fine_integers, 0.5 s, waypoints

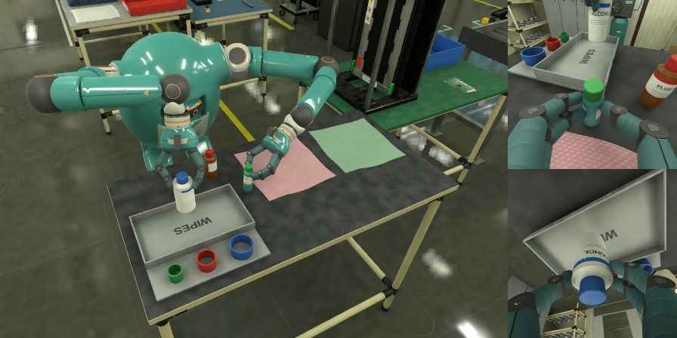R 571 -135 155, 31 -13 -94, 37 93 -1, 42, tips 0 -31 145, 12 28 147, -12 28 147. L 520 88 63, 24 -85 -47, -96 -26 -1, 18, tips 0 18 145, 12 -19 147, -12 -15 146. Base. Camera 1265 -288 798, -67 34 -66, 45 89 1
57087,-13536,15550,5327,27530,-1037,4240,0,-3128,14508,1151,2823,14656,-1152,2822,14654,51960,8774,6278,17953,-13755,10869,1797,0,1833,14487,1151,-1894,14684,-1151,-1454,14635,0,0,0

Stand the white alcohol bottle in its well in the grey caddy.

70633,-5773,14481,696,27936,-152,2791,0,-1220,13957,1151,1262,14271,-1152,1266,14272,51946,8783,6285,17946,-13757,10874,364,0,140,13797,1151,-298,14091,-1152,-254,14137,0,0,0
